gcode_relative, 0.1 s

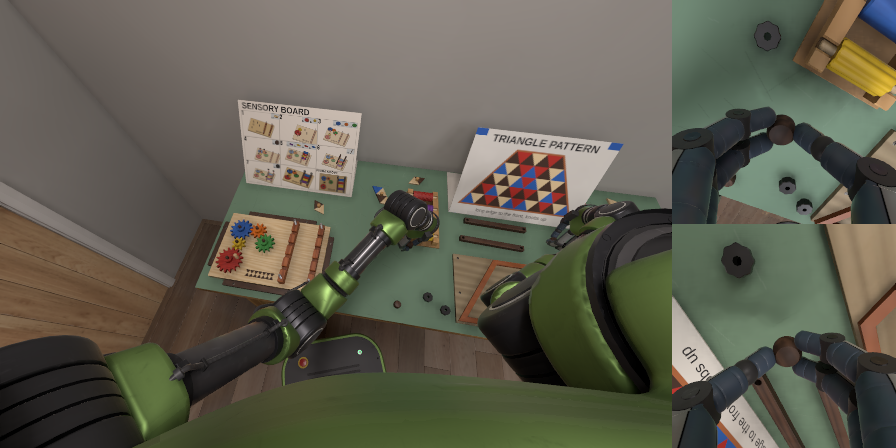R 345 -766 74, 0 1 -100, -80 60 1, 13, tips 0 -15 145, 12 17 146, -12 13 146. L 395 -296 102, 1 -1 -100, 8 -100 1, 13, tips 0 15 145, 12 -15 146, -12 -15 146. Base. Camera 98 -16 838, 48 -8 -88, -16 -99 0

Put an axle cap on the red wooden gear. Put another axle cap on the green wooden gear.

T1 G91 G1 X0.0 Y0.3 Z0.3 A0.0 B0.0 C0.0 S0.0
T2 G91 G1 X3.2 Y27.0 Z1.8 A-0.1 B0.2 C2.7 S0.0
